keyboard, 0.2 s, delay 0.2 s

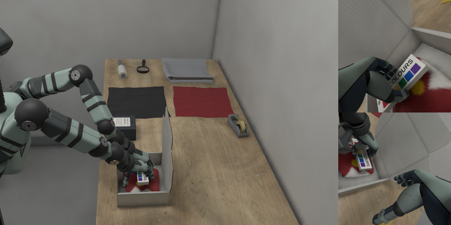R -57 969 1017, 1 100 0, 81 -1 59, 81, tips 12 -11 103, 18 88 105, 3 89 105, -11 90 102. L -44 1087 1192, 7 100 1, -99 7 -10, 40, tips 12 -12 104, 18 -65 105, 4 -64 105, -11 -65 102. Base. Camera 2041, 3 55 84, 100 -6 0

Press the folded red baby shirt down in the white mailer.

R> x1 L> f11 s1 x15 thumb 0 10 2 index 1 -6 1 middle 0 -4 1
